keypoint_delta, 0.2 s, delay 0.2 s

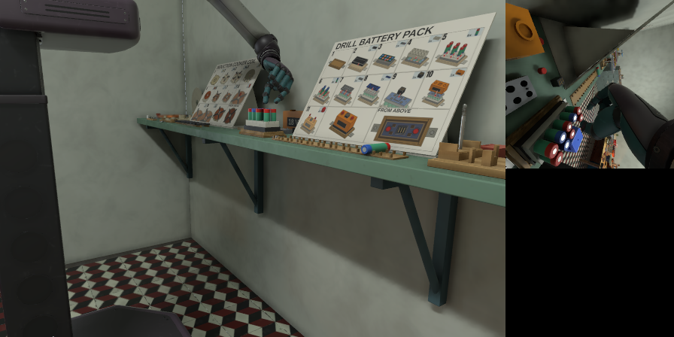R 55 2 1032, -39 80 -46, 74 -3 -68, 14, tips 15 27 124, 16 67 125, 6 45 65, -10 42 57, -22 41 52. Base. Camera 907, 0 19 98, 100 0 0

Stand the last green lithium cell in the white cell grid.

R504482373564540554554538557t500499500i499501500m500499508r500499506l501498504 B500500500
